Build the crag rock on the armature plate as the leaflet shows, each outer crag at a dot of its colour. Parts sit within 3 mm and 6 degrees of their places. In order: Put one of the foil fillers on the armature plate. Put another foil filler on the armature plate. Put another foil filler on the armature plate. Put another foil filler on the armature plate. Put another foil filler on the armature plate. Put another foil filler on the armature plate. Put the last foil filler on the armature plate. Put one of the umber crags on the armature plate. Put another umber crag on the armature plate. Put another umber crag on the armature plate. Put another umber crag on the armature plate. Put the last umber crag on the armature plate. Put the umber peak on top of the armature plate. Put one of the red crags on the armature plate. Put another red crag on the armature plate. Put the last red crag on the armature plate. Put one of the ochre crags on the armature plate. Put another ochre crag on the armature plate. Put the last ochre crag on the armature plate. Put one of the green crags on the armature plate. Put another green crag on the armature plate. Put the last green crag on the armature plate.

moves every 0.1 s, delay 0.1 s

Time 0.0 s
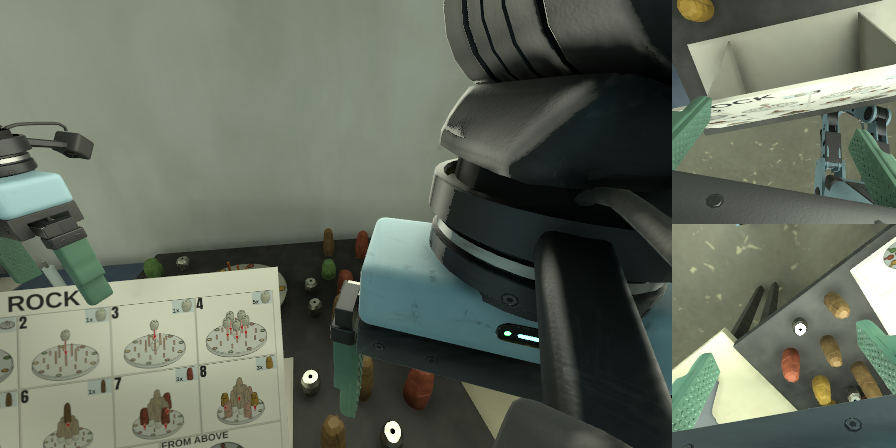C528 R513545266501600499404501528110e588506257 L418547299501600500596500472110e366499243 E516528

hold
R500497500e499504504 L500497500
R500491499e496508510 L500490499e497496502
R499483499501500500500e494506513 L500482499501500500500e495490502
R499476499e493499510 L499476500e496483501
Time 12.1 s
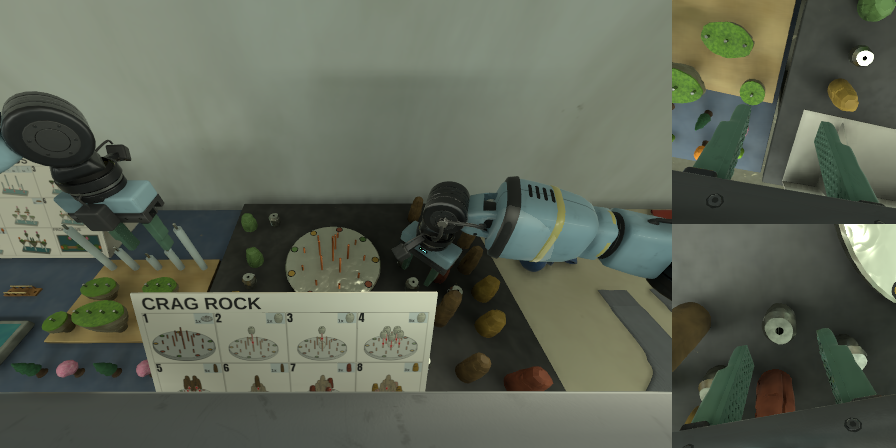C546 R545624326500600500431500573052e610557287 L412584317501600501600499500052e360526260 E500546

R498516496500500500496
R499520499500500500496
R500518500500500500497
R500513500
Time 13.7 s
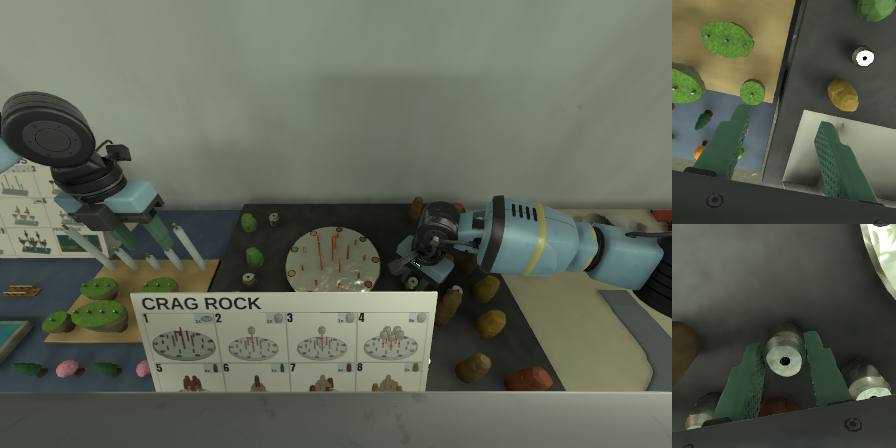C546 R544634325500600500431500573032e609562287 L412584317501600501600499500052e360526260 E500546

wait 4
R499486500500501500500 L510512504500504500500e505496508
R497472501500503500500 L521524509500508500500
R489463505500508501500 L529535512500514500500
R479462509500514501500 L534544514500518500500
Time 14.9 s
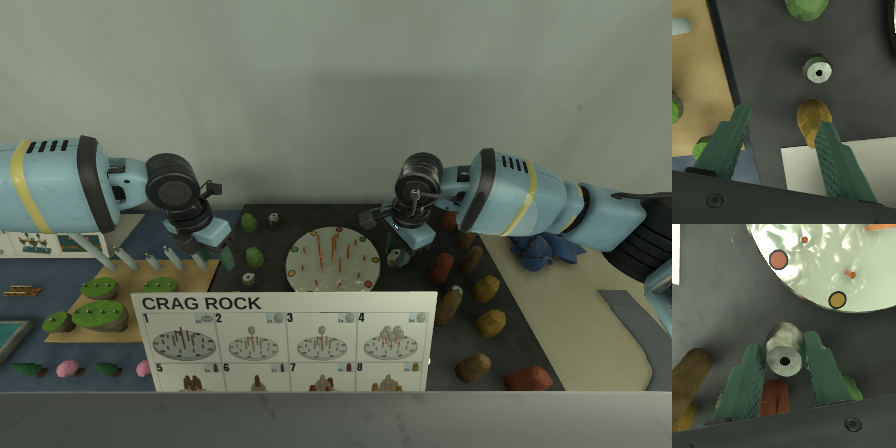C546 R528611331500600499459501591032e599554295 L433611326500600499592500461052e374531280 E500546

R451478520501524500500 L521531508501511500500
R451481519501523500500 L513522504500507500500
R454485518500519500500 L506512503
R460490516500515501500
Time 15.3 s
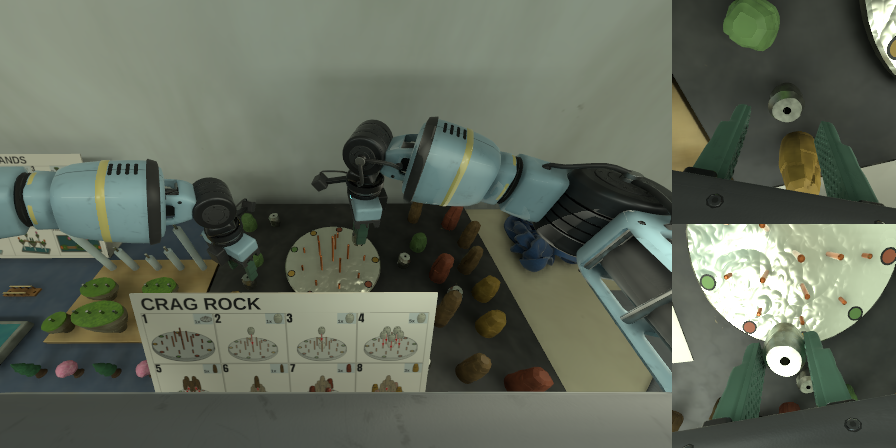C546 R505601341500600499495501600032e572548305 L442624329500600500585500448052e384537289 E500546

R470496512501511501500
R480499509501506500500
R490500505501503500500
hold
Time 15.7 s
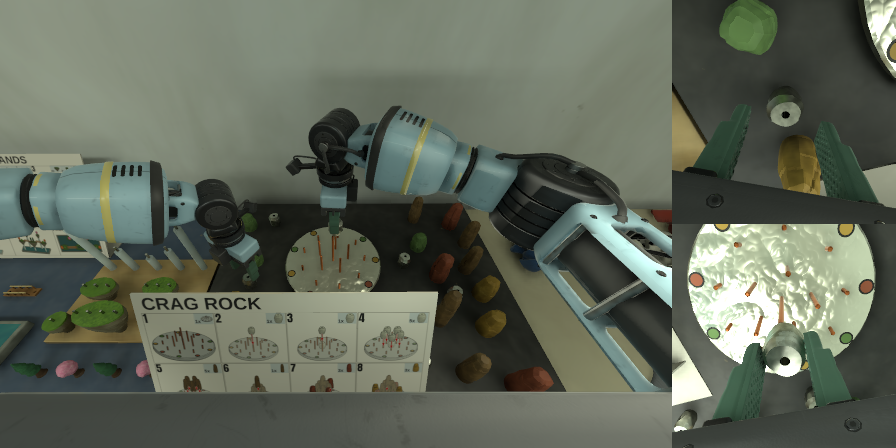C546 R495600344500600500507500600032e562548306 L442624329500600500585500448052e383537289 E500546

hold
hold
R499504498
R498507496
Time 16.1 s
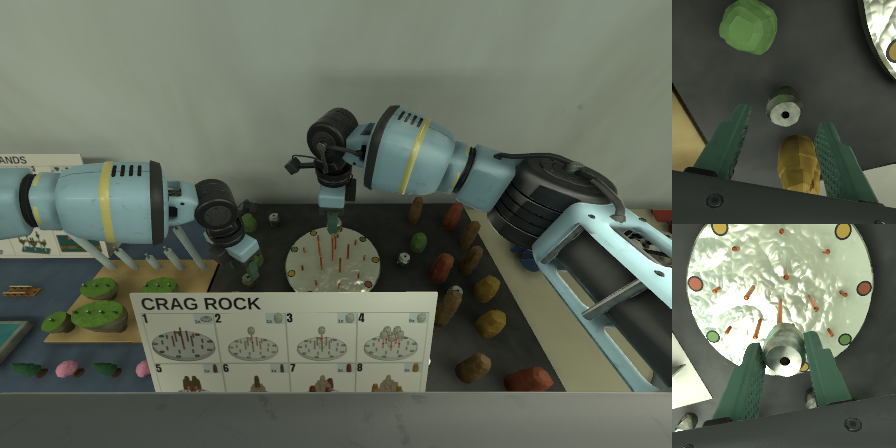C546 R495600345500600501507500600032e561548306 L442624329500600500585500448052e383537289 E500546

R498507497
R499506499
R500507500
R500508500
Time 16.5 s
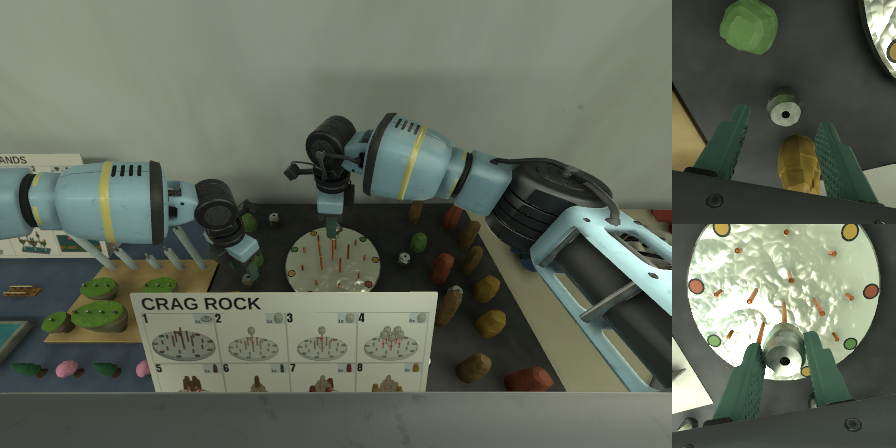C546 R494603344500600500507500600032e561549306 L442624329500600500585500448052e383537289 E500546

R500506500
hold
hold
hold
R500513500
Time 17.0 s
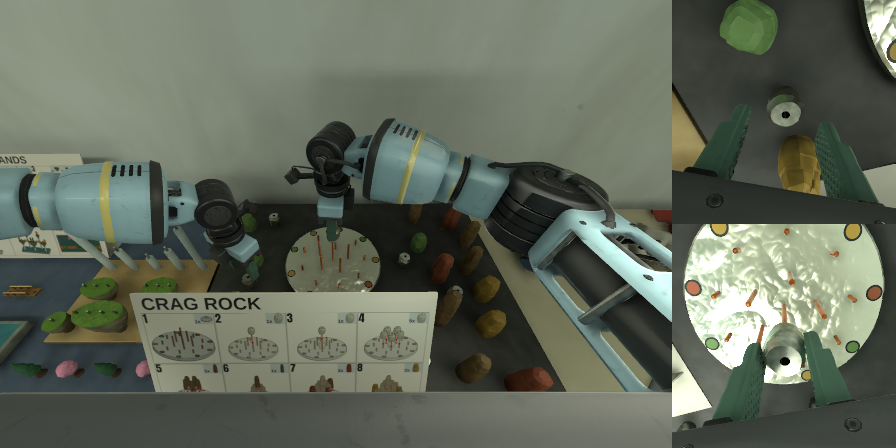C546 R494605343500600500507500600032e561550306 L442624329500600500585500448052e383537289 E500546

R500526500
R500533500
R501532500 L500502500500500500496
R501531500 L500512499
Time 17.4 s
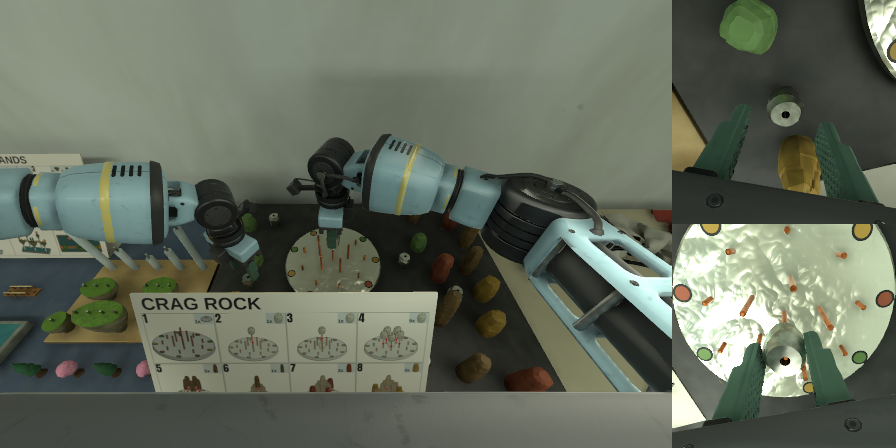C546 R494614343500600500507500600032e561555305 L442624329500600500585500448052e383537289 E500546

R500530500 L500523499500500500496
R500523500 L500523499
R500513500 L500516499
R500506500 L500509500
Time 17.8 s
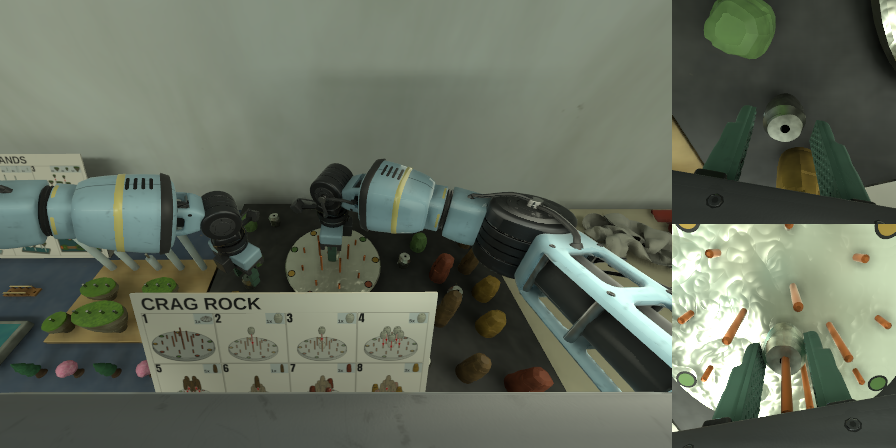C546 R494627343500600500507500600032e560562304 L442632328500600500585500448045e385542290 E500546

R500503500 L500505500
hold
hold
R500500500500500500510 L501500500500500500496
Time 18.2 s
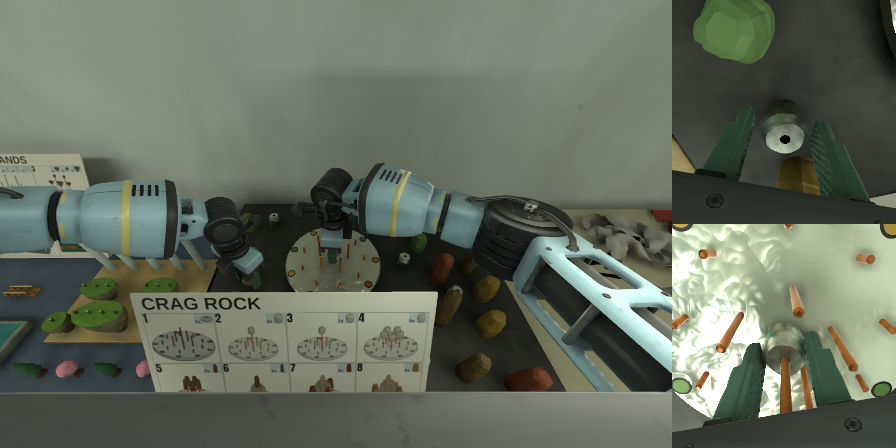C546 R494628344500600500507500600032e560562304 L442634328500600500585500448045e385543291 E500546

R500500500500500500505
L500500500500500500496
hold
L500500500500500500496
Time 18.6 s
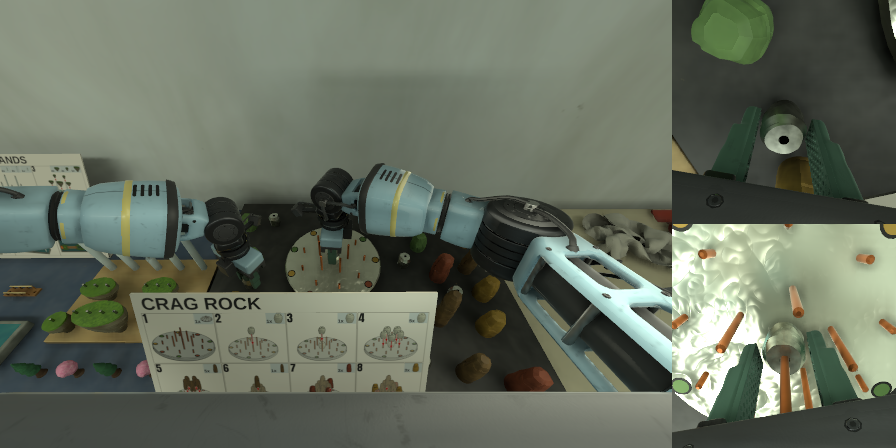C546 R494628344500600500507500600037e560562304 L442634328500600500585500448038e385543291 E500546

hold
L500500500500500500496
hold
hold
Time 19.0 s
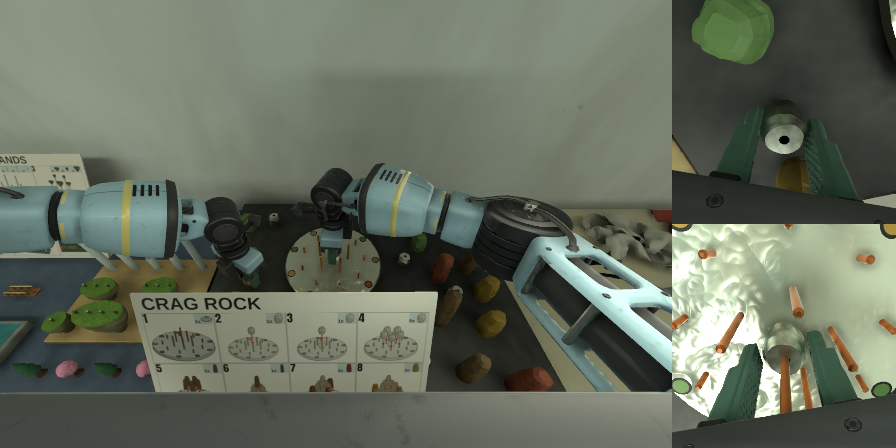C546 R494628344500600500507500600037e560562304 L442634328500600500585500448033e385543291 E500546

hold
R500484500
R501467499
R505458496500503499500
R511459490499507498515 L500498500
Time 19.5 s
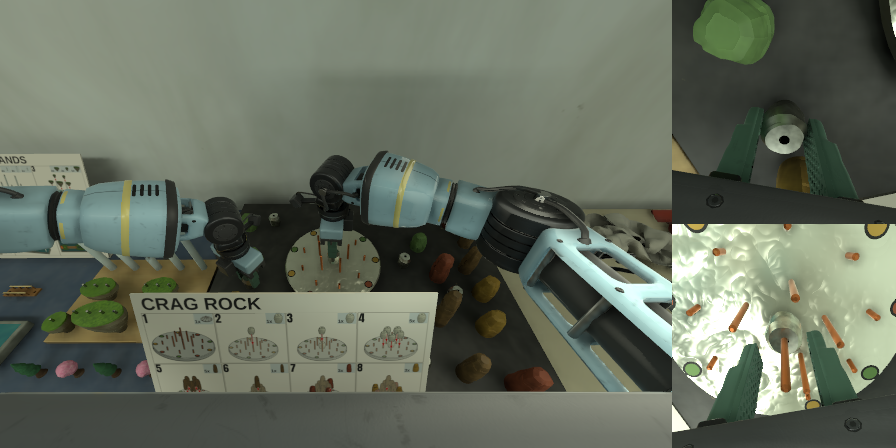C546 R495616343500600501509499600037e562556305 L442634329500600500585500448033e385543291 E500546

R523460481499512496500 L501486500500501500500e499490499
R535462472498516494500 L504472501e499483498
R542467465497519494500 L513463504500502500500e505480502
R545473462497521494500e541484492 L524461507500503500500
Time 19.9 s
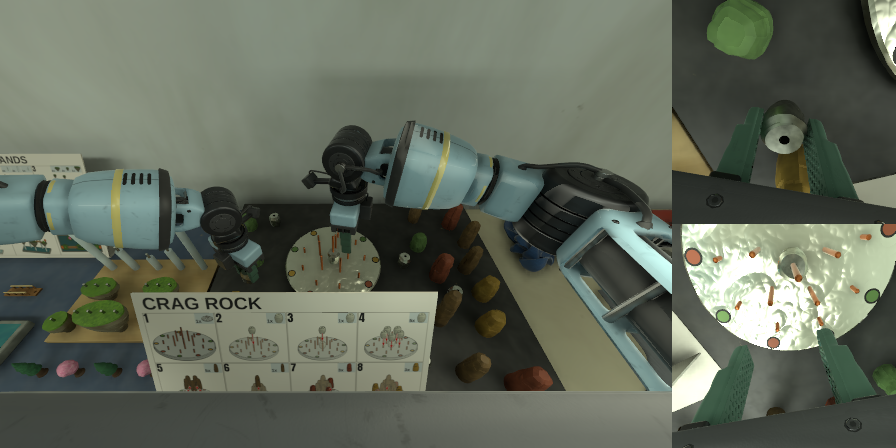C546 R506602334507600499527499596052e571550305 L443626329500600500585500447033e385540291 E500546

R547478460496522493500e542477490 L536463510500505500500
R548479459495524492500e541472486 L545465514500506500500
R549485456494525493500e541473482 L549472514499506500500
R548488455494525493500e543479478 L551475516500506500500
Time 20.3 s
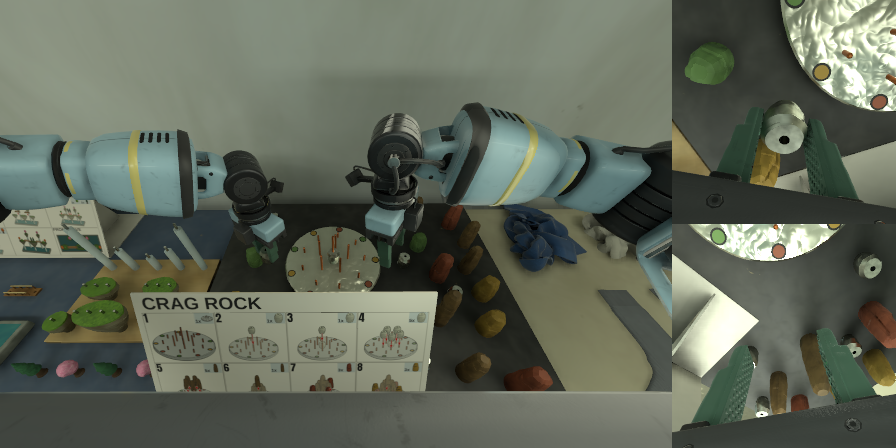C546 R526592317515598490558500582052e589540300 L459610334500600500580500440033e394532296 E500546

R548493454493525494500e543491475 L553480515500506500500
R547495453492524495500 L553481516501506500500
R546501452492523495500 L549485515500505500500
R544508452492522496500 L543490512500504499500
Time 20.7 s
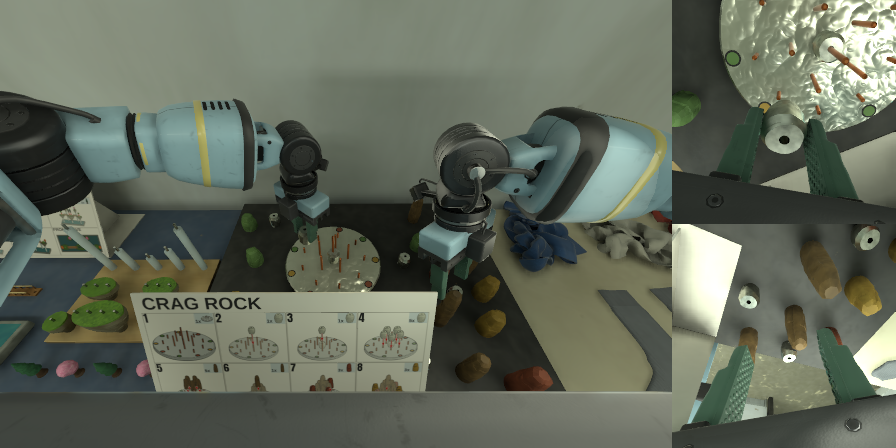C546 R547589297517595475583500556052e609535289 L482601341499600500575500433033e414529303 E500546

R539517453493521497500 L533495509
R534526455493519497500 L522499507501502500500
R525539460494515498500 L511501504
R516548467496510499500e517519474
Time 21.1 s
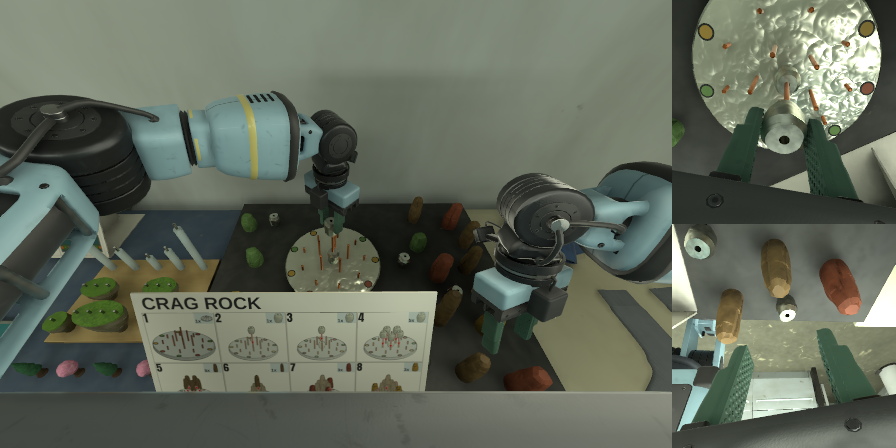C546 R563597277512592462596500530052e626540272 L495600344500600500572500431033e429531305 E500546

R509550473498505499500e510519483
R506548477e506522488
R504539482 Le501498500
R503527488
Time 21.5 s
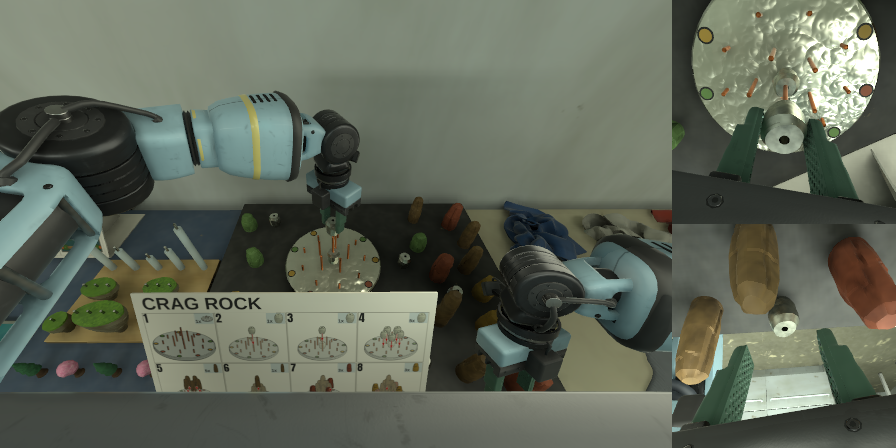C546 R567618265510590458597500523052e632549263 L495600344500600500572500431033e430531305 E500546

R501513494
R500505498
hold
hold
L500503499
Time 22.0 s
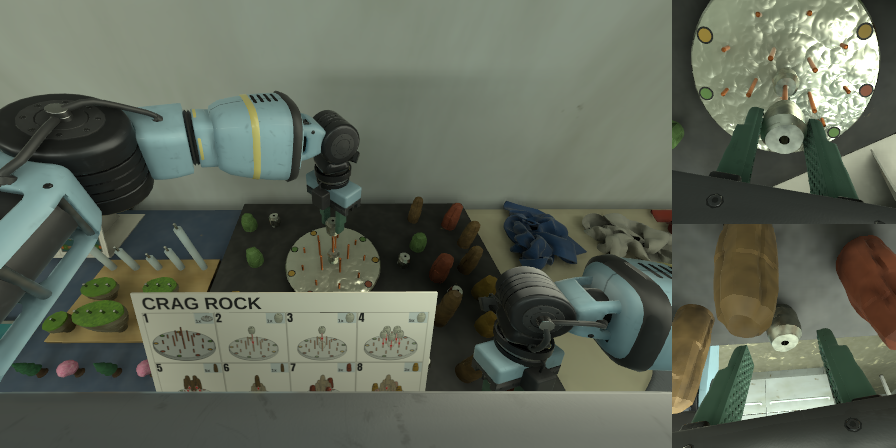C546 R567624263510591459597500523052e632553262 L495600344500600500572500431033e430531305 E500546

L500507499
L500507500
L500506500
L500507500
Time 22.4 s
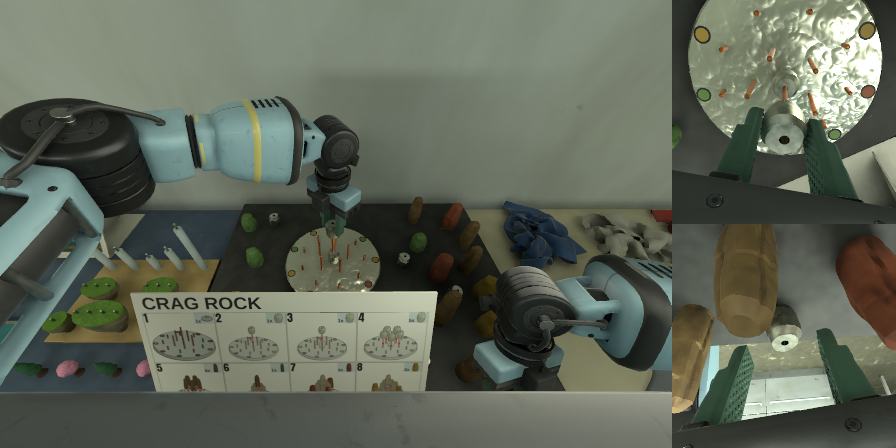C546 R567624263510591459597500523052e632553262 L495602344500600500572500431033e430532305 E500546

L500508500
L500506500
hold
hold
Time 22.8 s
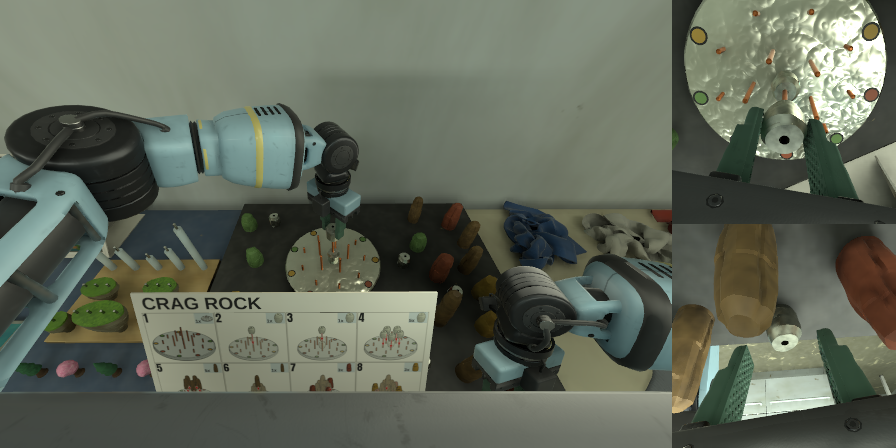C546 R567624263510591459597500523052e632553262 L495605344500600500572500431033e430534305 E500546

hold
R500508494500500500496 L500510500
R499516489 L500521500e503509501
R500520488 L500526500e504512501
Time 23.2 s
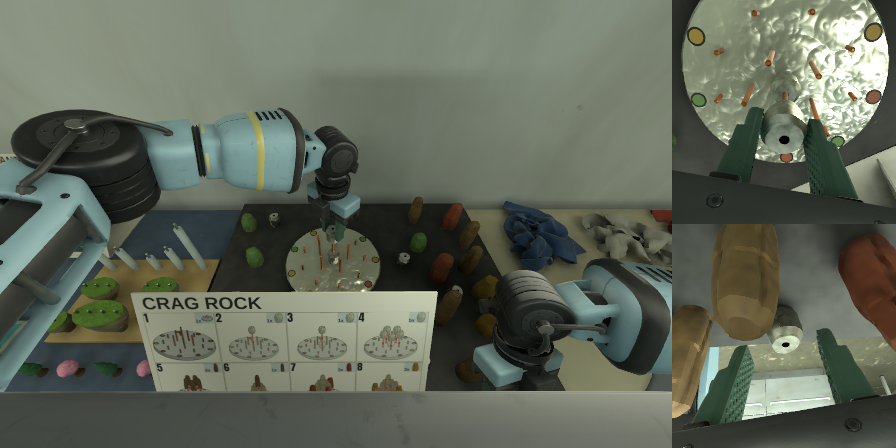C546 R567627260510591459597500523048e632554261 L495609344500600500572500431033e431536306 E500546

R501520491500500500496 L500524500e503512501
R502516493 L500518500
R501511495 L500511500
R501505497 L500504500
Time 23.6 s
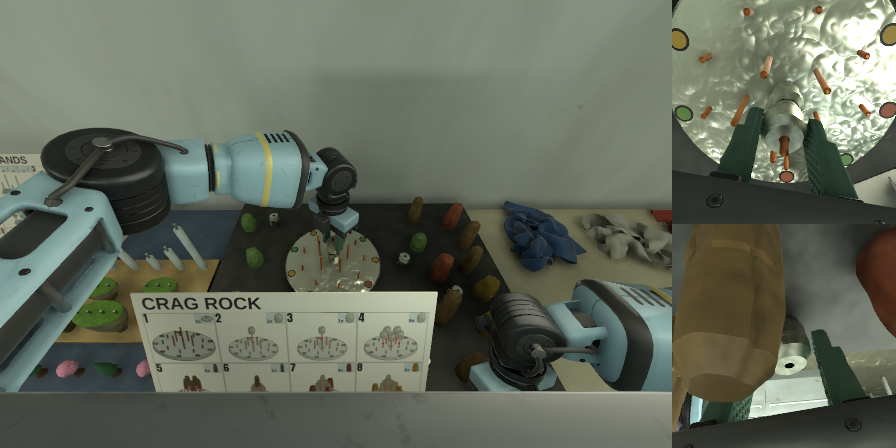C546 R568634257510590459597500523044e632557261 L495617344500600500572500431033e432540306 E500546

R501503499 L500503500
hold
hold
R500500500500500500496 L500500500500500500510
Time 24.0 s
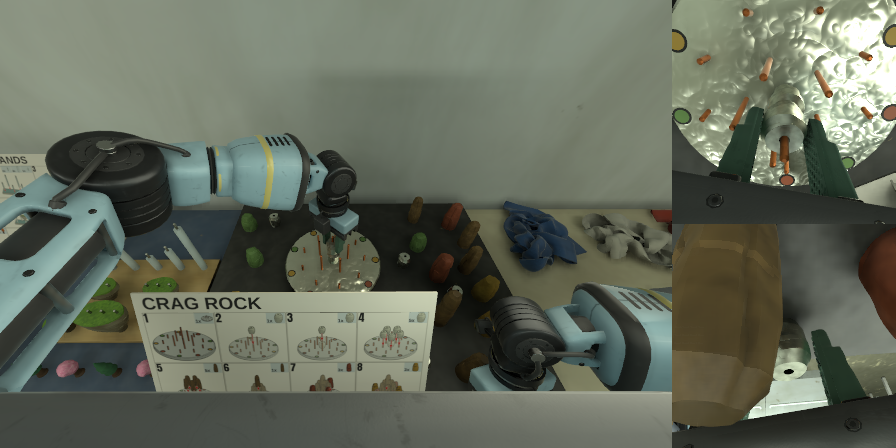C546 R568635257510590459597500523044e632558260 L495618344500600500572500431033e432541306 E500546

L500500499500500500505
hold
R500500500500500500496 L500500500
hold
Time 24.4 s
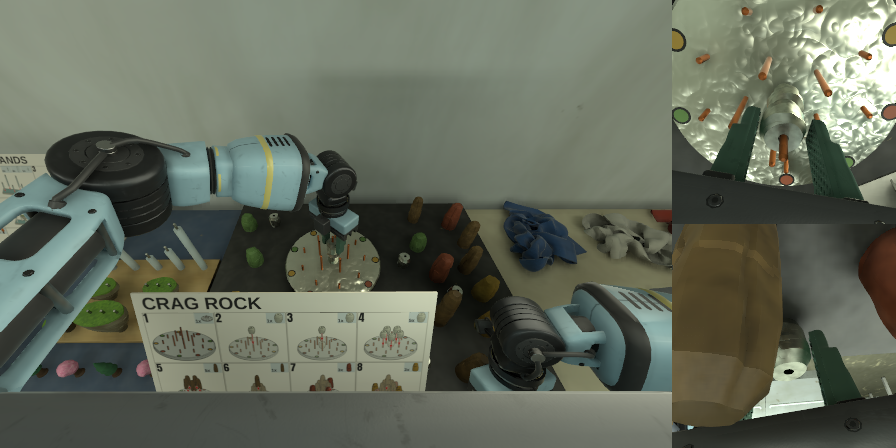C546 R568635257510591459597500523036e632558260 L495618344500600500572500431038e432541306 E500546

R500500500500500500496
hold
R500500500500500500496
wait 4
R500485499 L500485501
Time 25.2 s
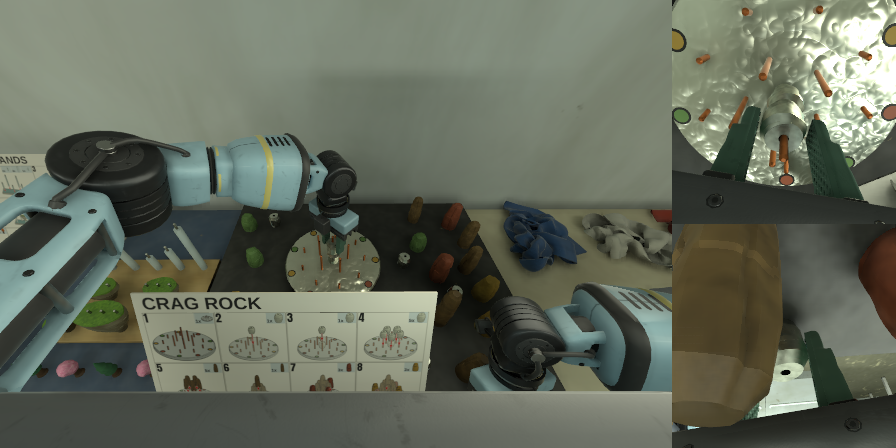C546 R568635257510591459597500523033e632558260 L495618344500600500572500431038e432541306 E500546

R500469500 L499469502501500499514
R499458504500503500500 L493461505503499497500
R499455510500507500500 L486466509503499496500e479479497
R498456524500510500500 L476475516504499496500e474484496
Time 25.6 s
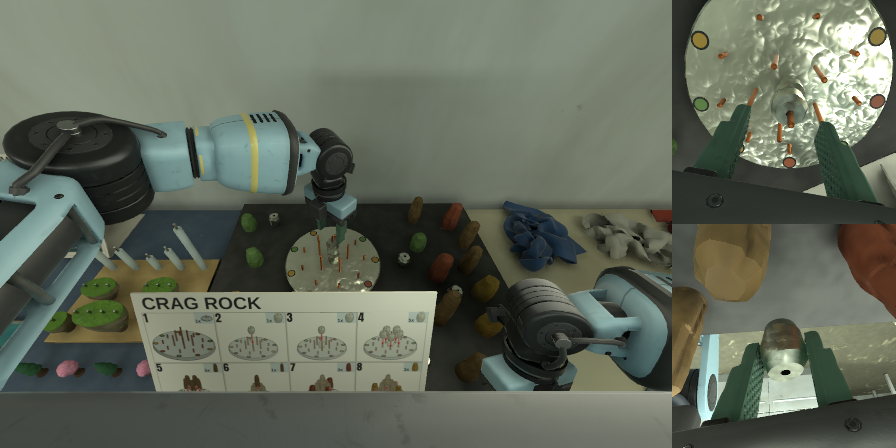C546 R568621258508591459598500520033e634553258 L493605346503600503573500431052e428535306 E500546

R498460537499513500500 L467486522505498495500e468493495
R495467548499515500500 L458499528507498494500e462502493
R492473554500517500500 L453510531508498493500e460510492
R490478557500519500500 L452518532508498493500e462516491
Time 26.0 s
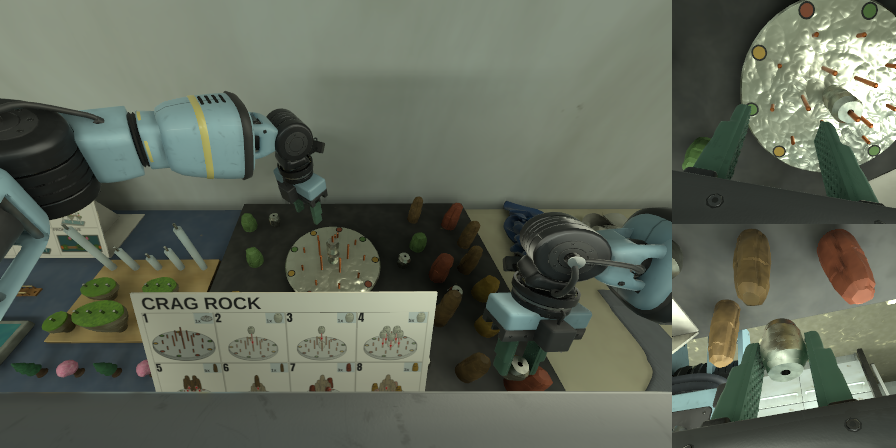C546 R566605275500591458600500500033e633546260 L478601356511599512574500433052e415531303 E500546

R487483557500519501500 L454523532508498492500e466519490
R482487557500520500500 L456526530509498493500
R477490556501521500500 L457528529509498494500
R471493554501521500500e474495531 L461528526507498494500
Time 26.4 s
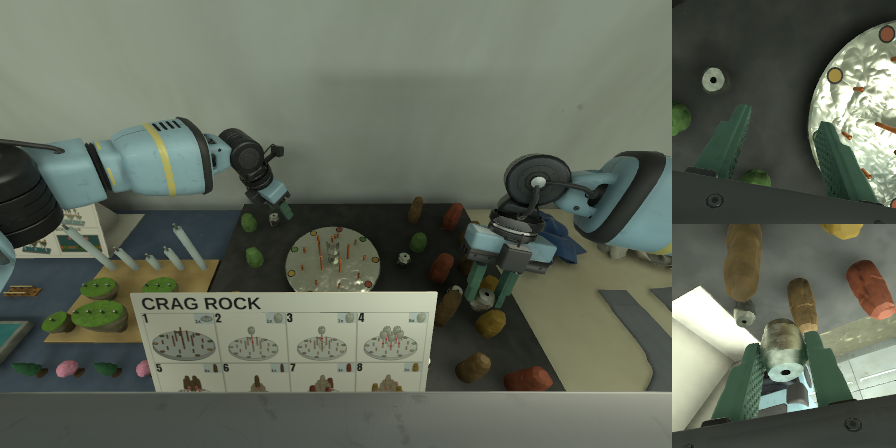C546 R559598300488590459596500470033e627543271 L458611370521595525576500435052e400539299 E500546

R466495552501521500500e471495532 L467526523505498495500
R462498549500521500500e468498531 L477521518504499497500
R458503545500520501500e466502530 L484518511503500498500
R454504542501520501500 L493506507502500499500
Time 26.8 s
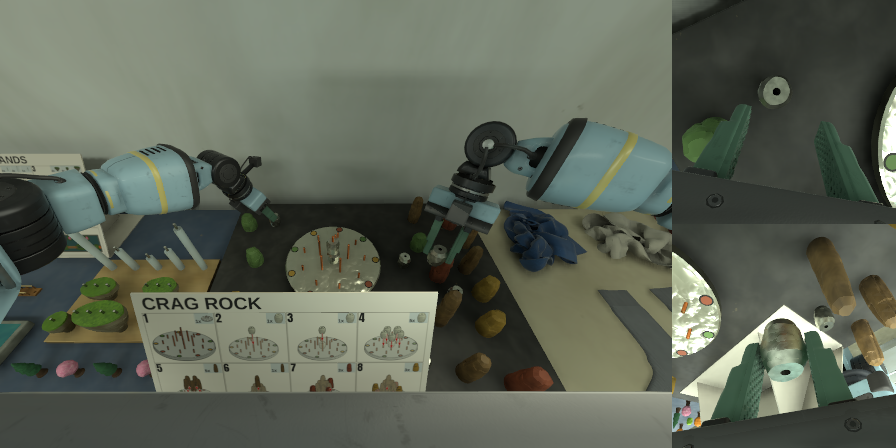C546 R542596324474590466580500440033e610542288 L445622379527591532577500437052e395550296 E500546

R451508538501519500500 L497504501
R448510534501518500500
R448514530500517500500
R452519525500515500500
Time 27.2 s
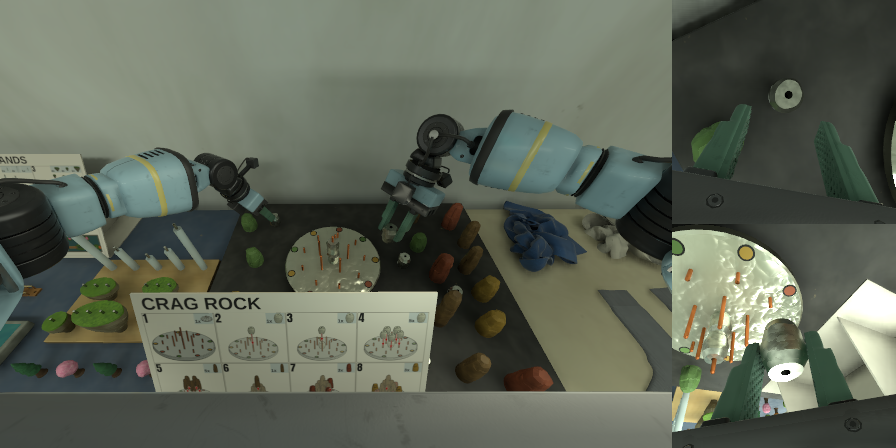C546 R523599338467590473563500422033e597543297 L444623380527591533578500437052e395551296 E500546

R460522520501512500500
R473523513501508500500
R485521507501505500500
R495513502501503500500
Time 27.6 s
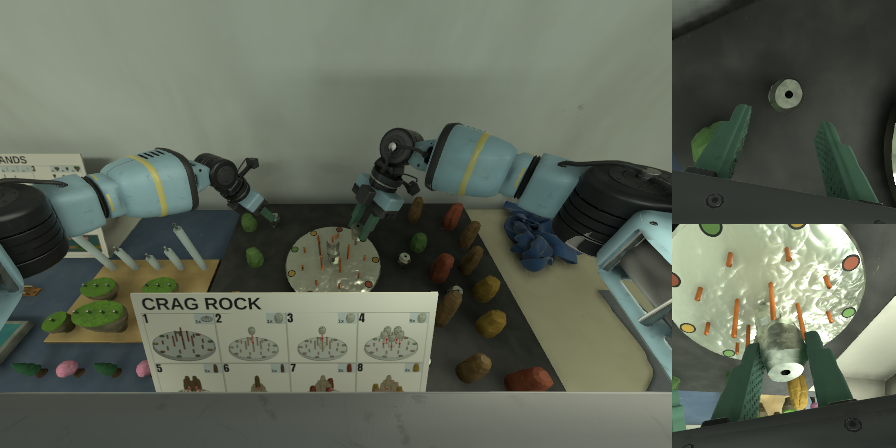C546 R508608345463591479550500413033e582548302 L444623380527591533578500437052e395551296 E500546

R499504500
R500500500500500500500
L500500500
hold
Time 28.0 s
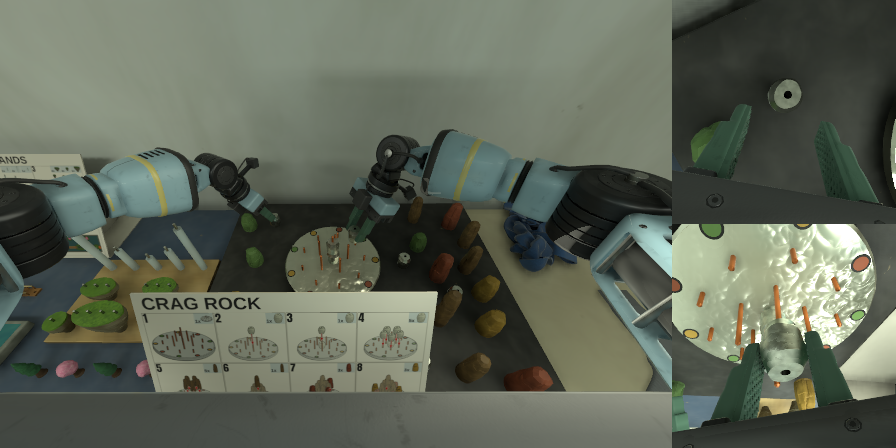C546 R507610346463591480548500412033e581550303 L444623380527591533578500437052e395551296 E500546

R500501499
R498504498
R496506497
R496506498
R498506499
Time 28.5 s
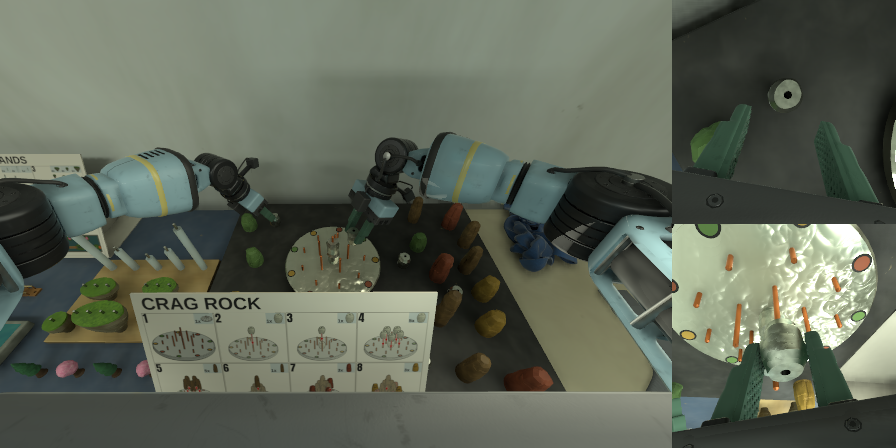C546 R506612345463591480548500413033e581550303 L444623380527591533578500437052e395551296 E500546

R500508500
R500508500
R500505500
hold
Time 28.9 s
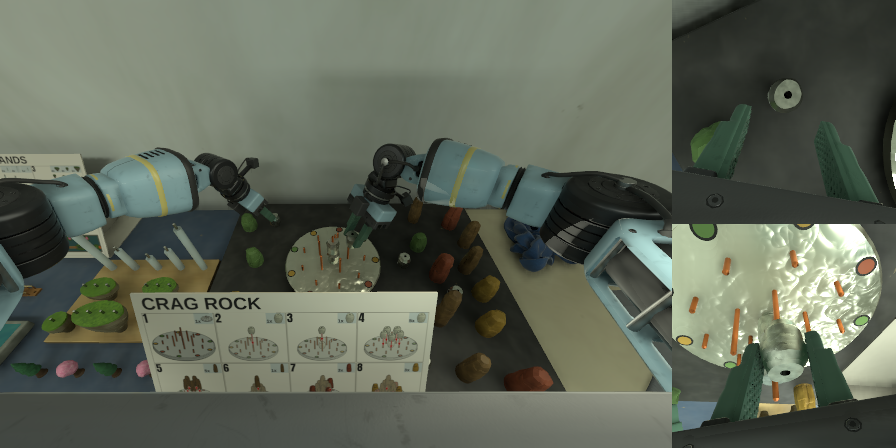C546 R506614345463591480548500413033e580552303 L444622380527591533578500437052e395551296 E500546

hold
hold
R500495499
R500487499
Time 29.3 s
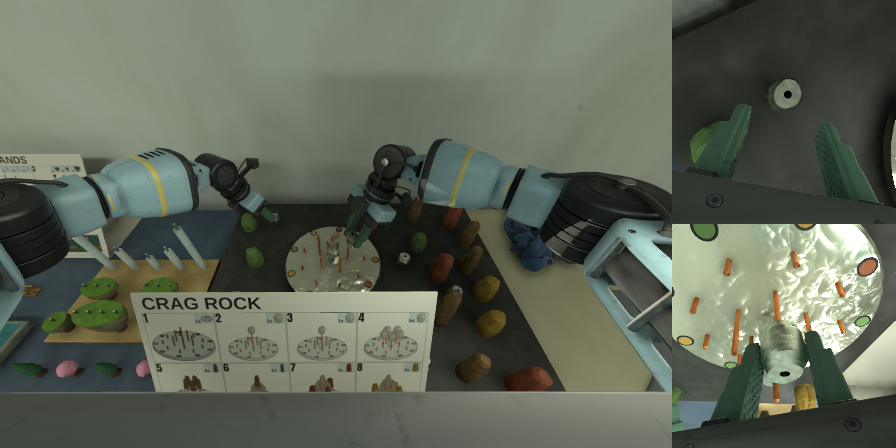C546 R506614345463591480548500412033e580552303 L444623380527591533578500437052e395551297 E500546

R500487500
R500495500
hold
hold
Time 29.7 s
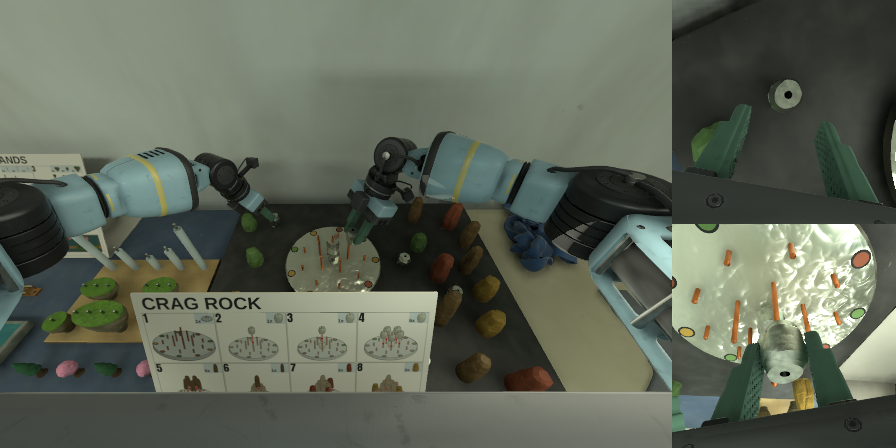C546 R506611345463591480548500413033e581550303 L444623380527591533578500437052e395551296 E500546

R499502501
R499504501
R499505500
R500505500
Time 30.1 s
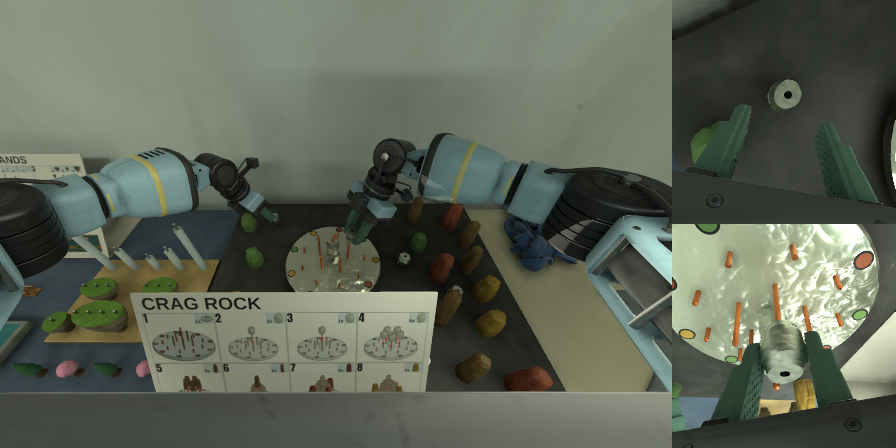C546 R506612345463591480548500412033e580551303 L444623380527591533578500437052e395551296 E500546

R500507500
R500509500
R500506500
hold
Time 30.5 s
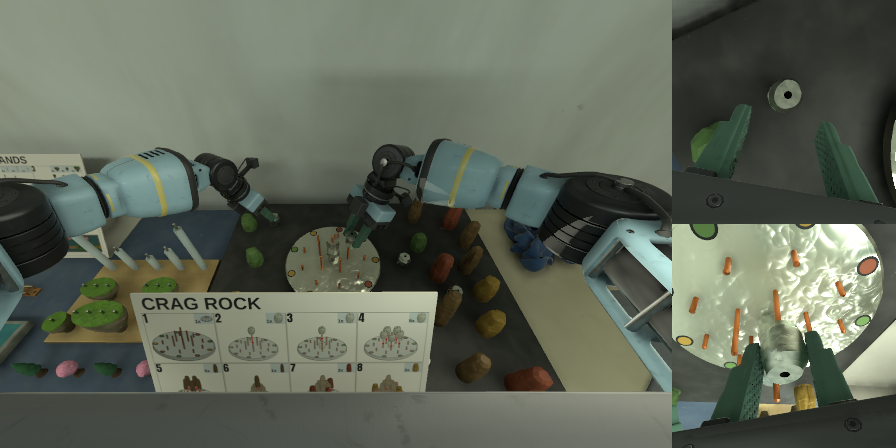C546 R506615345463591480549500413033e580552303 L444622380527591533578500437052e395551296 E500546

hold
R500502499
hold
hold
R500494499
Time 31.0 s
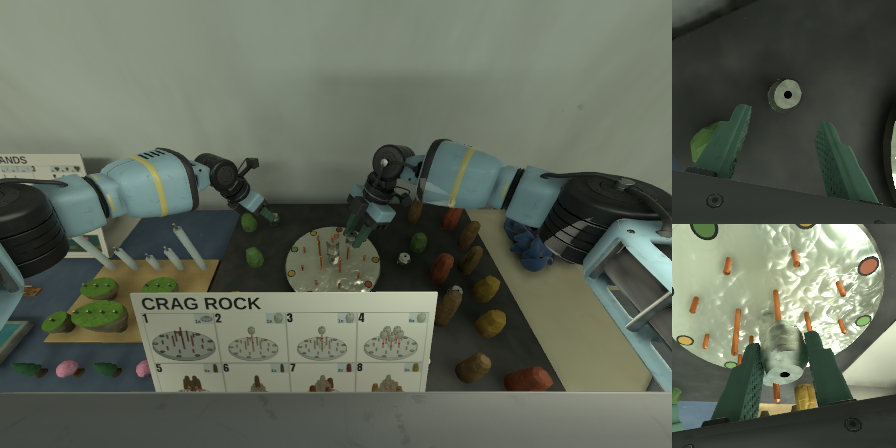C546 R506615345463591480548500412033e580552303 L444623380527591533578500437052e395551296 E500546

R500486500
R500487501
R500495500
hold
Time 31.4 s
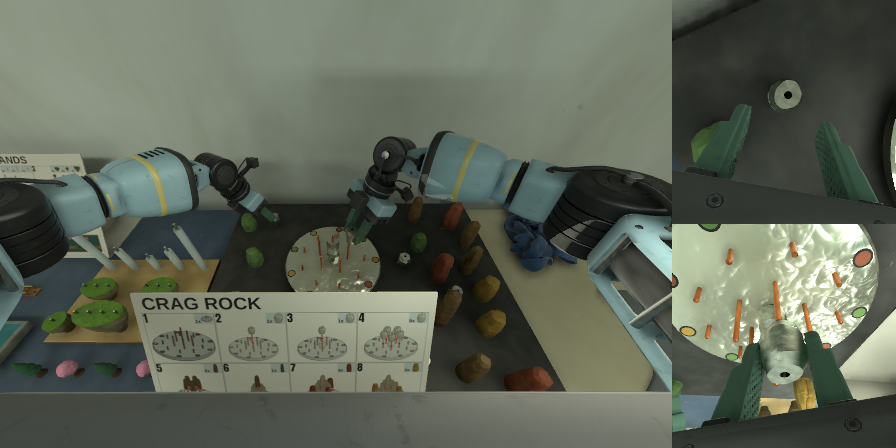C546 R506611345463591480549500413033e580550303 L444622380527591533578500437052e395551296 E500546

hold
R497505500
R494509499
R495510499
R499507500
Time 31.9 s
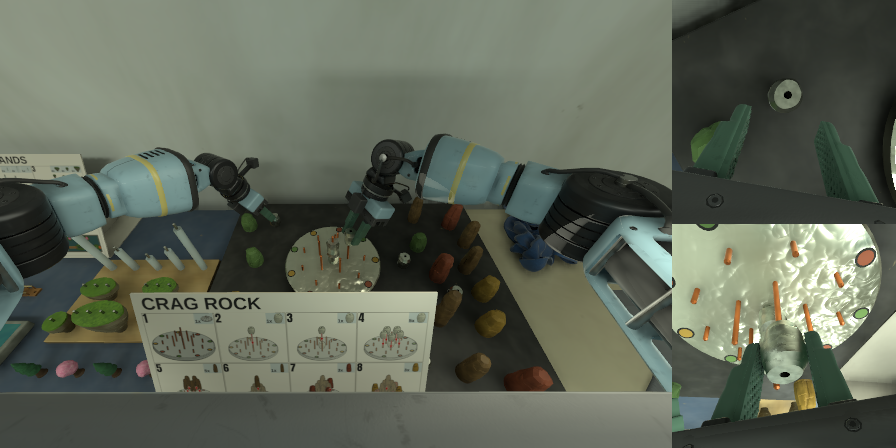C546 R504613345463591479549500413033e579551303 L444623380527591533578500437052e395551296 E500546

R501507501
R501508500
R500506500
hold
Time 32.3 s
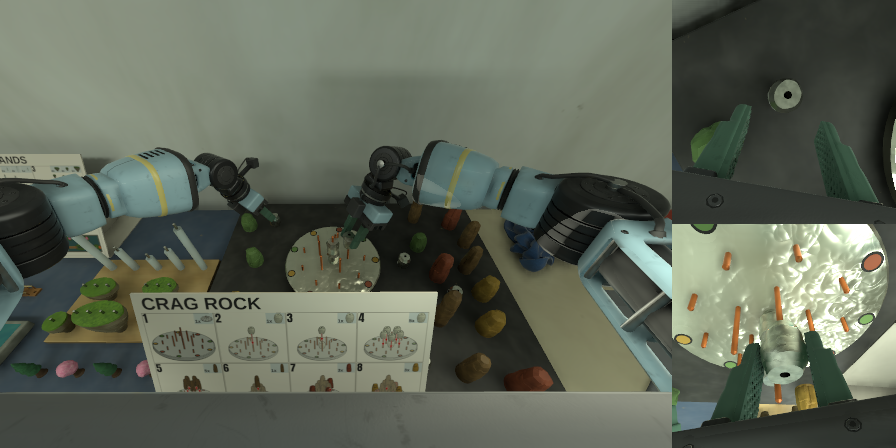C546 R504616345463591480548500413033e579553303 L444622380527591533578500437052e395551296 E500546

hold
hold
R500511500 L503502503500500500496
R500522500 L506507507
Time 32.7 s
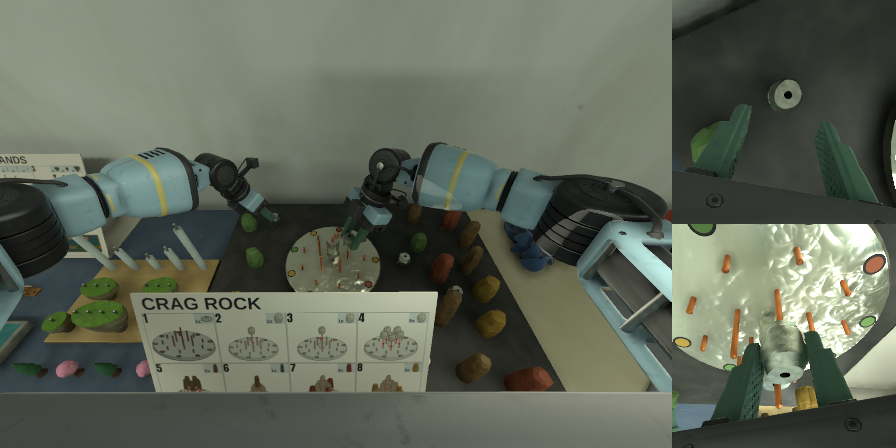C546 R504617345463591480548500413033e579553303 L444623380527591533578500437050e395551296 E500546

R500527500 L507517509500500500496
R500524500 L508523510
R500517500 L507521507
R500510500 L505515505
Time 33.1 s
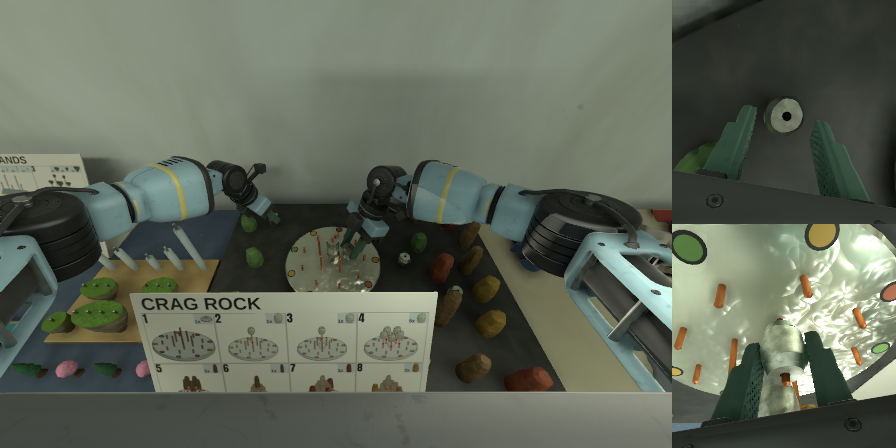C546 R504627344463591479549500413033e577558302 L447630384527591533577500437044e401556299 E500546

R500505500 L502508503
L501505502
hold
L500501500
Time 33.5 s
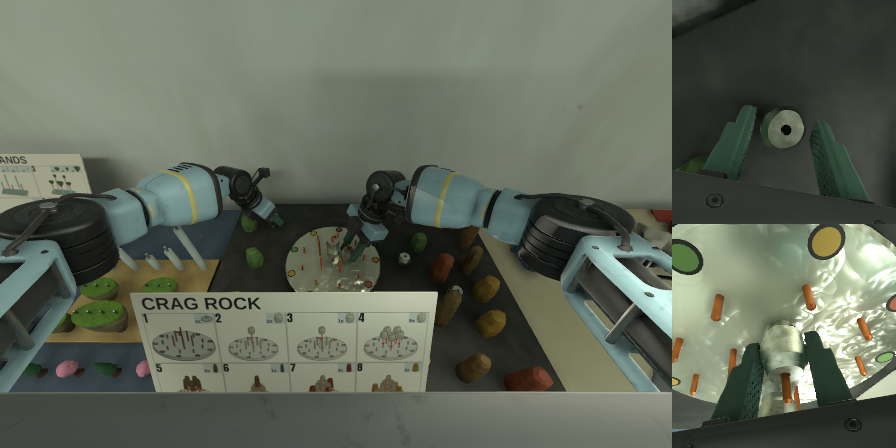C546 R504629345463591480548500413033e576560302 L449634385527591533578500437044e406559300 E500546

R500500500
R500500500500500500510 L500500500500500500496
R500501500500500500505
L500500500
L500501500500500500496
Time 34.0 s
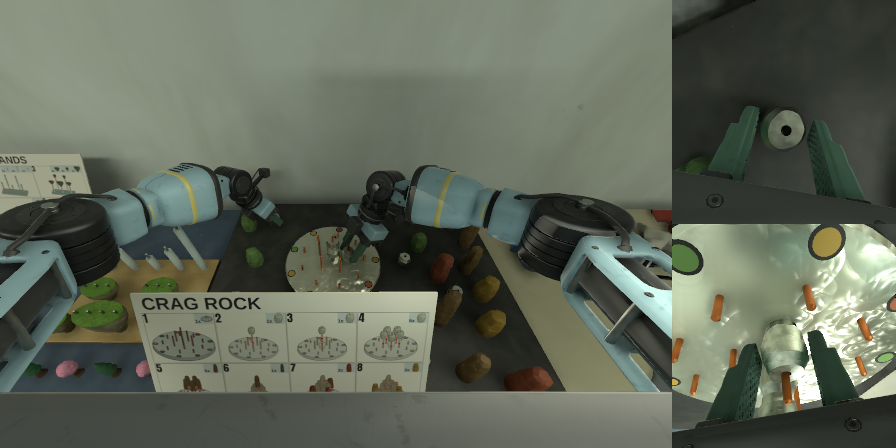C546 R504630345463591480548500413038e576560302 L448634385527591533578500437040e405559300 E500546

hold
L500500500500500500496
hold
L500499500500500500496
